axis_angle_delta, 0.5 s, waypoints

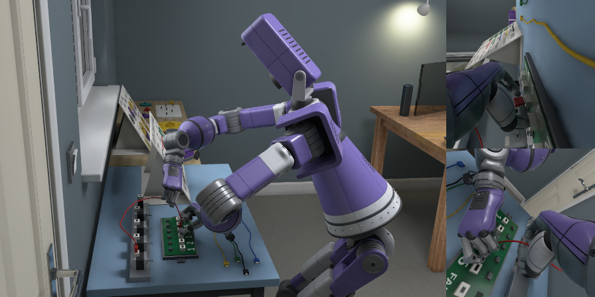R 497 113 111, 19 7 -98, -36 93 0, 0, tips 17 41 107, 19 51 108, 7 45 63, -10 43 56. L 472 103 32, 82 15 -55, -29 94 -18, 13, tips 18 -26 108, 18 -64 108, 7 -45 62, -10 -43 56. Base. Camera 0 1576 843, 20 -92 -32, -97 -22 3

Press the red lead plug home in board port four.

right position: 0.0 0.0 0.0; thumb: 0.2 0.8 -0.5; index: 0.2 -0.7 -0.5; middle: 0.0 0.0 0.0; ring: 0.0 0.0 0.0
left position: 0.5 0.1 2.2; rotation: -0.85 -0.53 0.00 1.9; gripper: 1.2; thumb: 0.0 -0.2 -0.1; index: 0.0 0.0 0.0; middle: 0.0 0.1 1.0; ring: 0.0 0.3 0.8
